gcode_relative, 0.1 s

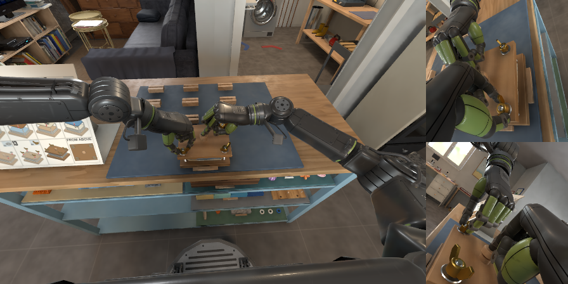R 436 -5 101, 0 72 -70, 0 70 72, 0, tips 21 44 80, 17 50 125, 6 44 75, -10 40 66, -22 39 60. L 389 63 92, 0 -1 -100, -40 92 -1, 9, tips 16 -30 125, 15 -63 125, 6 -44 74, -10 -40 66, -21 -39 60. Base. Head -4 51. Camera 96 -5 477, 63 -4 -78, -7 -100 0

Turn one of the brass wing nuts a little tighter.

T1 G91 G1 X0.4 Y-0.1 Z-0.2
T2 G91 G1 X0.9 Y0.4 Z0.1 A-0.2 B-0.1 C-7.9 S7.1
